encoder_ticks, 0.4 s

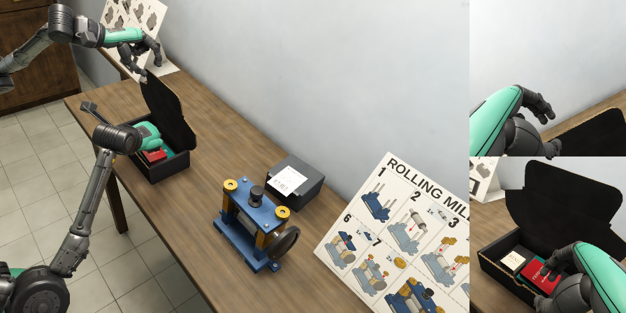R joints 53 27 -21 104 50 -81 28, 600 -101 922, -1 42 -91, 97 22 10, 28, tips 15 25 124, 24 68 125, 6 68 125, -10 40 66, -22 39 60. L joints 90 9 -47 81 24 -79 49, 695 -23 1096, 41 -20 -89, -91 0 -41, 29, tips 15 -25 124, 24 -69 125, 7 -69 125, -10 -40 66, -22 -39 59. Torso joints 170. Base. Camera 334 -767 1559, 49 53 -69, 78 -63 7
2647,2356,1811,3229,2621,1129,2365,28,15,25,124,24,68,125,6,68,125,-10,40,66,-22,39,60,3075,2156,1514,2974,2326,1146,2610,29,15,-25,124,24,-69,125,7,-69,125,-10,-40,66,-22,-39,59,170,0,0,2048

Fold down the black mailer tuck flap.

2621,2359,1810,3228,2614,1153,2354,28,15,25,124,23,68,126,6,68,125,-10,41,66,-22,39,60,3048,2161,1507,2979,2312,1171,2616,29,15,-25,124,24,-68,125,7,-69,125,-10,-40,66,-21,-39,59,170,0,0,2048
